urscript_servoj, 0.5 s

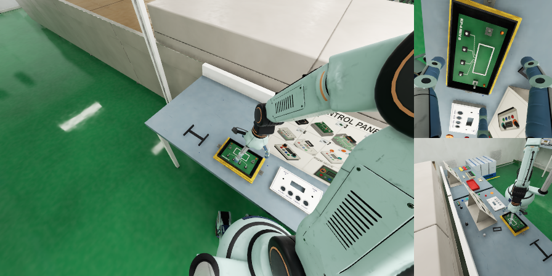R joints -9 14 129 -3 30 56, 345 57 938, -1 -1 -100, 71 -70 0, 142, tips 0 -82 146, 71 41 147, -71 41 147. Torso joints 288. Base. Camera 38 218 1523, 51 6 -86, 12 -99 0
servoj([-0.1617, 0.2440, 2.2554, -0.0483, 0.5300, 0.9799])
rq_move(0)
set_thumb([0.000, -0.082, 0.146])
set_index([0.071, 0.041, 0.147])
set_middle([-0.071, 0.041, 0.147])
set_torso([0.288])
set_base([0.000, 0.000, 0.0000])

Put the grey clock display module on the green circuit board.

servoj([-0.1632, 0.2595, 2.2703, -0.0444, 0.5161, 0.9788])
set_thumb([0.000, -0.082, 0.147])
set_index([0.071, 0.041, 0.146])
set_torso([0.299])
